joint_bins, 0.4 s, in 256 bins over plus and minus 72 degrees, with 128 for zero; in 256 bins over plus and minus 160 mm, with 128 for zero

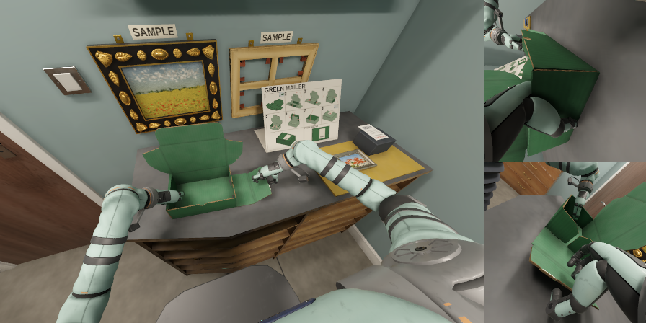R joints 23 54 -24 101 111 -75 -31, 428 -232 31, 4 12 -99, 27 96 12, 28, tips 14 11 90, 13 67 91, 5 37 63. L joints 20 16 -14 105 68 -89 -51, 478 112 16, 55 4 -83, 3 100 7, 3, tips 12 -30 104, 17 -45 103, 4 -46 103. Torso joints 297. Base. Head -18 44. Camera 104 -26 566, 64 -22 -74, -31 -95 2

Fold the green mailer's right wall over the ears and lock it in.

128 123 125 125 122 131 126 91 127 128 129 128 128 128 128 128 128 128 128 128 128 128 128 128 0 128 128 128 128 128 128 128 128 128 128 128 128 128 128 128
